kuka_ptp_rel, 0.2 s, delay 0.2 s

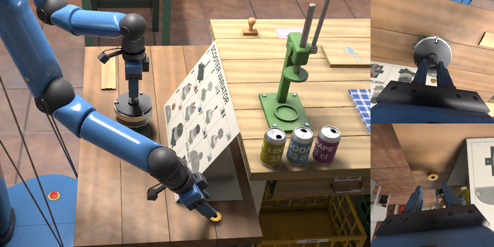R joints 36 19 66 26 -62 -53, 582 -472 74, 55 9 -83, -16 99 0, 48. L joints -41 13 94 0 -107 40, 408 -67 146, 0 0 -100, 2 100 0, 27. Torso joints 830. Base. Camera 357 -1367 1169, 12 74 -66, 99 -12 6

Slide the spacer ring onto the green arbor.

L: PTP_REL {A1 0.03, A2 -0.18, A3 -1.59, A4 0.00, A5 1.76, A6 -0.04}
L: GRIP(0.0)
